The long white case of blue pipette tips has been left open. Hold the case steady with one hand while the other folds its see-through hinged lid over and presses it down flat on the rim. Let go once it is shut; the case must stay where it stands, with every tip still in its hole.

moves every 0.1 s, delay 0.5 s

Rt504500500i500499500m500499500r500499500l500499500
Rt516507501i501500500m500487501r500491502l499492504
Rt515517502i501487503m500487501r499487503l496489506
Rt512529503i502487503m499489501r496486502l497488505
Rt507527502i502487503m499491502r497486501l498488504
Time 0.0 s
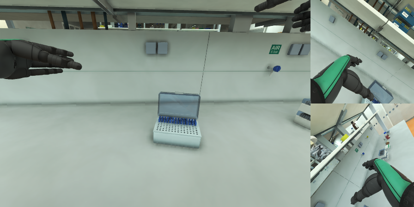C524 R576479341482519597598505518096t515488623i521606624m504606625r487607622l472604602e617522257 L450508330576526560559512420096t515512623i521394624m504394625r487393622l472396602e401579265

Rt505526500i501486502m499492502r499486500l500489503
Rt506523497i500486501m500491501r501487500l501489502
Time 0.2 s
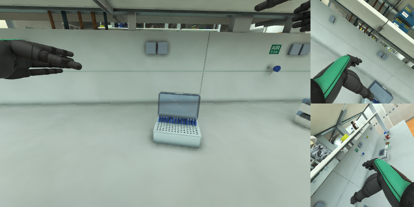C524 R576479341482519597598505518095t525492624i522605624m504599626r487601623l471600605e617522257 L450508330576526560559512420096t515512623i521394624m504394625r487393622l472396602e401579265

Rt507516497i499486501m500490501r501487499l502492501
Rt506508497i499487499m500490500r501489499
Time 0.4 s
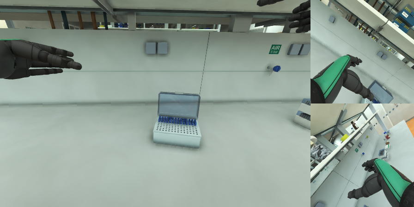C524 R576479341482519597598505518075t531504626i522595627m504594626r486594624l469593608e617522257 L450508330576526560559512420096t515512623i521394624m504394625r487393622l472396602e401579265

Rt506503498i499487499m500490500r501489499l501496500
Rt506501498i499487498m500490499r501491499l501496500
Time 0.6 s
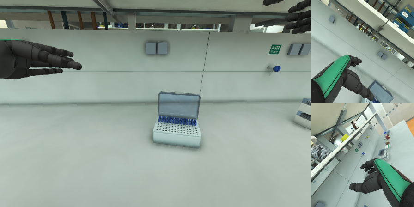C524 R576479341482519597598505518052t534521626i524588628m503588628r484585624l468586610e617522257 L450508330576526560559512420096t515512623i521394624m504394625r487393622l472396602e401579265

Rt506500499i499487497m501490499r501491499
Rt506500499m501490499r501491499l501497499
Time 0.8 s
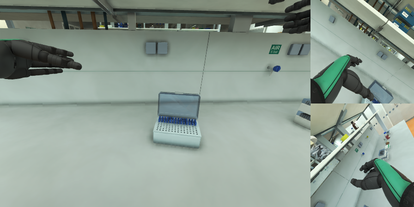C524 R576479341482519597598505518032t538534624i523579629m503583628r485577624l469579611e617522257 L450508330576526560559512420096t515512623i521394624m504394625r487393622l472396602e401579265

Rt506500498m501490498r501493499
Rt506501498m500491498l501498499 Lt500501499i500498499
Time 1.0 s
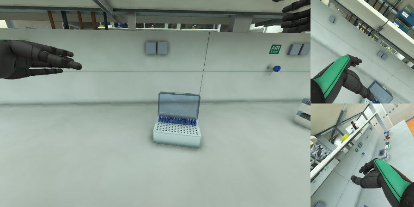C524 R576479341482519597598505518019t543537623i522568628m503574628r486568623l470577611e617522257 L450508330576526560559512420096t515512623i521394624m504394625r487393622l472396602e401579265

Rt506501498m500494498l501497499 Lt500508497i500491496m500495498r500498499
Rt506500498 Lt499515492i500484491m500490494r500492495l499495497
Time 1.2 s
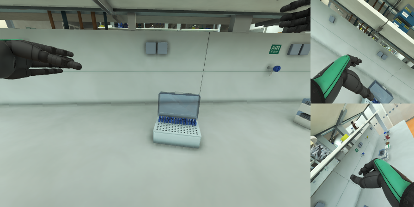C524 R576479341482519597598505518014t546537622i522562627m503570628r486564623l471575611e617522257 L450508330576526560559512420096t515512623i521394624m504394625r487393622l472396602e401579265

Rt506500498 Lt501520487i500479485m500481487r500485490l499489492
Rt506500497 Lt502517487i500483488m500482486r500483488l498483485
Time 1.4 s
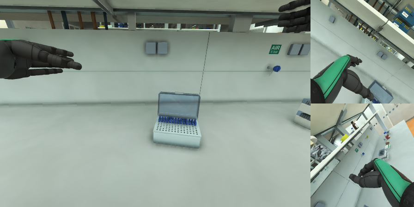C524 R576479341482519597598505518008t550537621i521557625m504563627r487559622l471573610e617522257 L450508330576526560559512420096t515512623i521394624m504394625r487393622l472396602e401579265

Rt506501497 Lt500510491i500490490
Rt505501497 Li500495494m500494494r500492494
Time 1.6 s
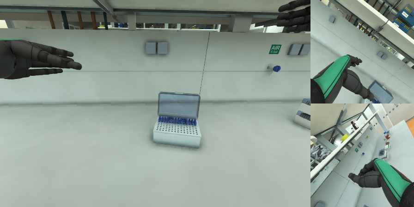C524 R576479341482519597598505518005t555538619i521557625m504558625r487557622l472571609e617522257 L450508330576526560559512420096t515516621i521391623m504391624r487392621l472395602e401579265

Rt505501497 Lt499501498i500498497m500497498r500494495l500496495
Rt505501497 Lt500499500i500501500m500499500r500498499l500498498
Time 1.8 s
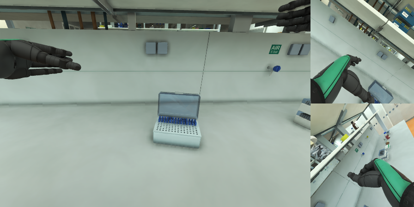C524 R576479341482519597598505518005t558538618i521557625m504557625r487557622l472570609e617522257 L450508330576526560559512420096t515526616i521380618m504383619r487385617l471391599e401579265

R496504505499499497500t505501497 L503505504500502501500t500495505i500508507m500506506r500505504l501504505
R491512513498497492500t505501497 L507514511499504502500i500510509m500510509r500505505l501505505
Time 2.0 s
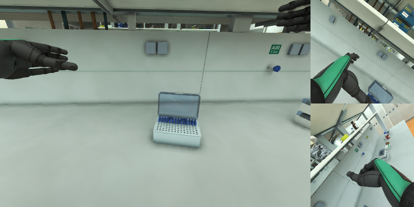C524 R576479341482519597598505518004t562538616i521557625m504557625r487557622l472570609e617522257 L450508330576526560559512420096t516536608i521372609m504372610r487374609l470380589e401579265

R486519522497496488500t505501497 L511523518498507502500t500495504i500505504m500506504r500506504
R482523527496495485500t505501497 L513528522497509503500t500496503i500504503m500505504r500505504
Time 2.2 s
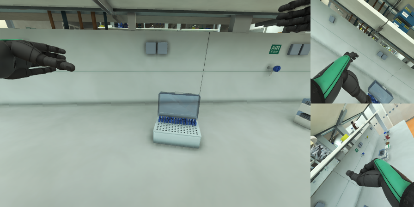C524 R576479341482519597598505518004t565539615i521557625m504557625r487557622l472570609e617522257 L450508330576526560559512420096t515536607i521371607m504370608r487371606l470379588e401579265

R480524529496494483500t505501497 L513530523497509503500i500502501m500502501
R480525529496494483500t505501497 L514530523498509503500t500498501
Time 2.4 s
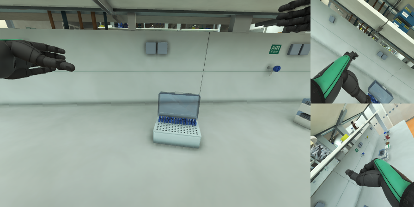C524 R576480341481519596598503518003t568539613i521557625m504557625r487557622l472570609e617522257 L450509331576526559558512420096t515535608i521373609m504371610r487372607l471379588e401579265

R480525528495494483500t505501497e492500512 L515530523498509504500t500498501
R480525528495494483500t504501497e491499512 L515530523498509504500t499500500i500502501m500501501
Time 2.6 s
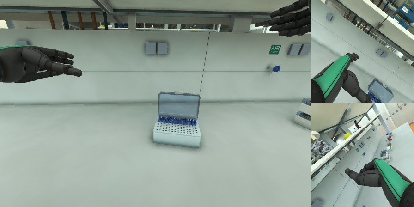C524 R572485347480525595597492522002t572540610i521557625m504557625r487557622l472570609e616523259 L454516336580529553552512415096t515531612i521379615m504378615r487377611l471383593e402582264

R480525528496494483500t504502496e490500513 L514530523498509503500t500495503i500504502m500503501
R480526529496495484500t504502496 L514531523497509503500t500499501i500499500m500500501
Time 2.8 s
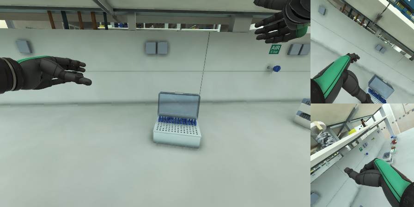C524 R568490352480529593595483526002t574541609i521557625m504557625r487557622l472570609e615523261 L456521339582532548547511413096t515529614i521380615m504379617r487379613l471383593e404584262

R480524529496495484500t504502496 L514529523497509503500i500498499m500499499
R480525528496494483500t504501496 L515529523498509503500
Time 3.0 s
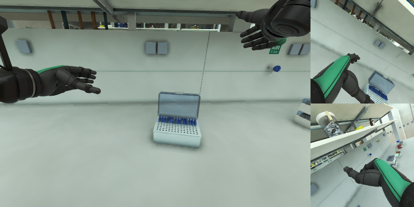C524 R564496359480536591591472531001t578541607i521557625m504557625r487557622l472570609e613524264 L460528344584535542540511409096t515528614i521381616m504380617r487380613l471383593e405586262

R480525527496494483500t504501496 L515529523498509504500
R480524528496494484500t504501496e483499516 L515530523498509504500
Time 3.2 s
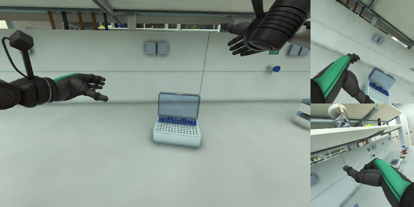C524 R559503366481543588584460537000t581543604i521557625m504557625r487557622l472570609e611524267 L464536350586539533531510406096t515525615i521383617m504382617r487380613l471383593e407587262

R480525529496494484500t504502496e483498515 L515530523498509503500m500500501
R480524528496494483500t504502496 L514530524497508504500
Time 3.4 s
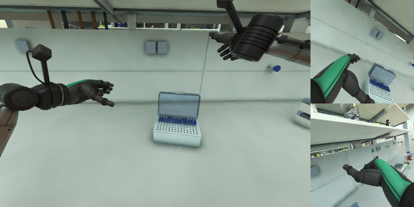C524 R555507371483547587578453541000t583543602i521557625m504557625r487557622l472570609e608524271 L466541354587541527526509404096t515525616i521381616m504381617r487380613l471383593e409588264

R479524528496494483500t504502496 L515529523497508504500
R480526528496494483500t503502496 L515530523498509504500
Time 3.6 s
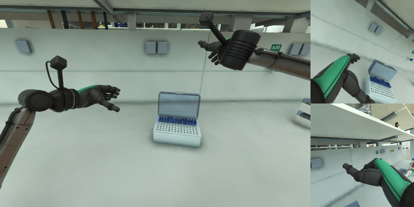C524 R551513377485552584570445546000t585544600i521557625m504557625r487557622l472570609e605525274 L470548359588544520518508402096t515526615i521381616m504380616r487380613l471383593e411587266

R480525529496494484500t504502495 L515530524498509504500
R479525529496495484500t506504491l501500500e472501516 L515530524498508504500
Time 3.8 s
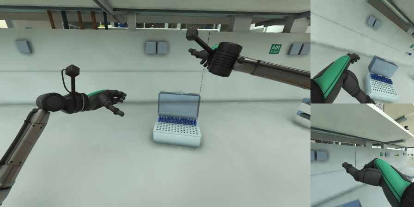C524 R547519384488557582560439551000t588545597i521557625m504557625r487557622l472570609e601524278 L473555364588546513511507401096t515526615i521381616m504380617r487380613l471383593e414587268

R481522525496495485500t507506488l502500500e473500514 L514526521498507503500
R485517519497496488500t507507487e478500510 L511521517498506502500
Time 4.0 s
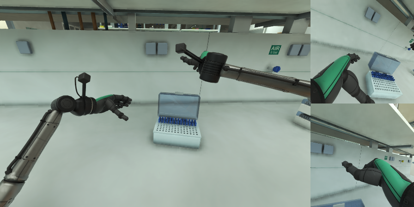C523 R541526392494562579546432557000t591547594i521557625m504557625r487557622l473570609e596525282 L478564370587550504502504400096t515526615i521381616m504380617r487380613l471383593e417585272

R491510512499497493500t506507487l503500500e486503507 L507513510499504502500
R497503505500499497500t504506488e494502503
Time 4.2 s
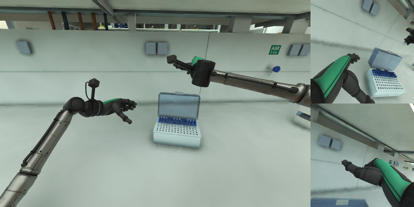C523 R537532399498565576535429561000t593548591i521557625m504557625r487557622l472570609e591526285 L481571375585552496494503400096t515526615i521381616m504380617r487380613l471383593e421582275

Rt503505490
Rt502504492
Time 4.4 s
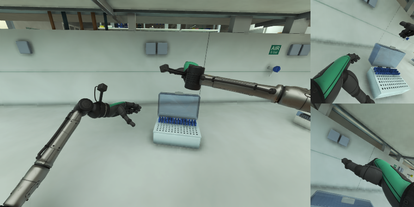C524 R533537404503567574525428565000t598552582i521557625m504557625r488557622l473570609e585526288 L484576379584554491488501401096t515526615i521381616m504380617r487380613l471383593e426579279

Rt501504494
Rt501503495
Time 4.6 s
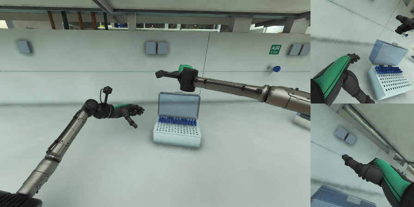C524 R532539406504568573521427566000t601555576i521557625m504557625r488557622l473570609e582526290 L485579381583554488486500401096t515526615i521381616m504380617r487380613l471383593e429576281

R500501500 L504503499
R501504502499500501500 L520515493499501497500
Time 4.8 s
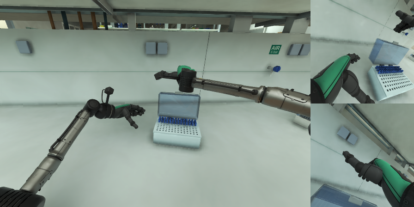C524 R532539406505568573520427566000t604559569i521557625m504557625r488557622l473571609e581526290 L485579381583555488486500401096t515526615i521381616m504380617r487380613l471383593e429576282

R502508505497499501500 L534525489499501495500
R503512507496499500500 L535524490499500495500
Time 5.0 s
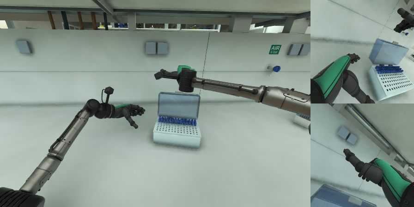C524 R532539406505568574520427565000t605561565i521557625m504557625r488557622l473571609e581526290 L485578381583555488486500401096t515526615i521381616m504380617r487380613l471383593e429576282

R503514507496500500500 L529516493500500495500
R502516504496500501500 L522509496
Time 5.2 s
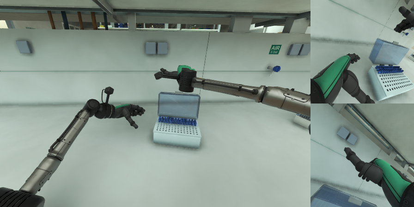C524 R532539406505568573521427566000t605563562i521557625m504557625r488557622l473571609e581526290 L487580380583554488486500401096t515526615i521381616m504380617r487380613l471383593e429576282

R501516502496499501500 L516505497
R502513501 L512501497
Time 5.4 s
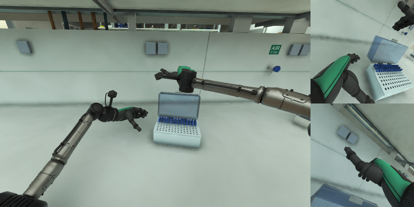C524 R532541407504569572521429567000t605563562i521557625m504557625r488557622l473571609e581527291 L493584378585552487485500401096t515526615i521381616m504380617r487380613l471383593e432581280

R501510499498500501500 L509500498
hold
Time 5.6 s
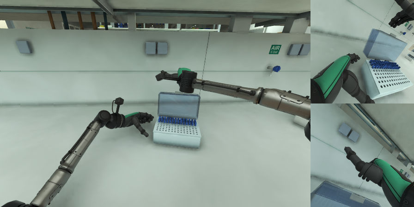C524 R533545409504572569521432570000t605563562i521557625m504557625r488557622l473571609e580528291 L501589376587548487485500401096t515526615i521381616m504380617r487380613l471383593e435584278

hold
L500499499
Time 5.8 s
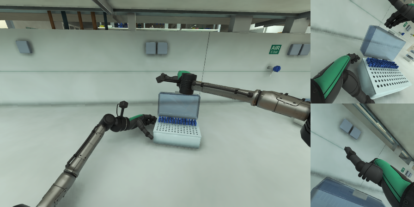C524 R533548409503574568521433572000t605563562i521557625m504557625r488557622l473571609e580529292 L503589376587548487485500401096t515526615i521381616m504380617r487380613l471383593e436585278

Lt500499500
hold
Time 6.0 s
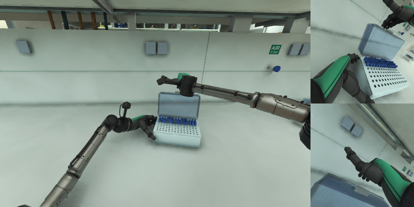C524 R533550409502575566521435573000t605563562i521557625m504557625r488557622l473571609e580530292 L506589375587548487485500401096t515526615i521381616m504380617r487380613l471383593e437585278

hold
Rt500500499
